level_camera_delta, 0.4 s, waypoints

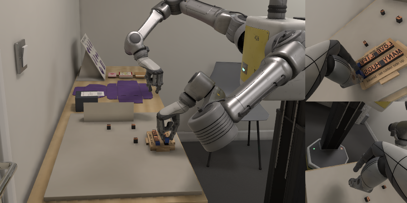R 17 419 1486, 0 100 0, 78 0 -62, 9, tips 16 33 134, 17 69 136, 7 48 80, -11 44 71. L 69 512 1176, 0 100 0, 99 0 12, 3, tips 16 -37 135, 17 -65 136, 7 -47 74, -11 -45 66. Base. Camera 577, 1 31 95, 100 -3 0

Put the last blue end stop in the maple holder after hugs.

R500500500t500500500i499499500m500500500r500500500 L499509502500500500497t501494498i501506499m500500500r500500500 B500500500
